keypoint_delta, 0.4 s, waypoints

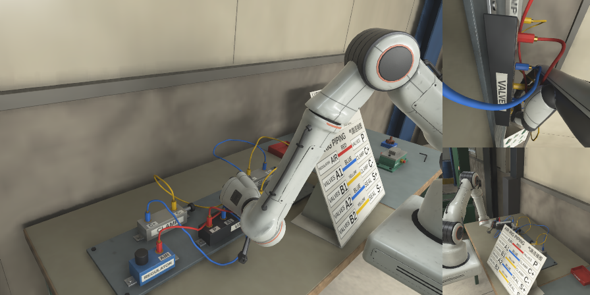R 121 565 843, 45 48 75, -78 -19 59, 0, tips 19 50 154, 27 78 156, 8 57 91, -14 58 83, -30 58 75. Base. Camera 627, 2 42 91, 100 -5 0

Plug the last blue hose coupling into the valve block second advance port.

R496498502511496495504497501t509522489i504480487m500500500r500500500l500500501 B500500500
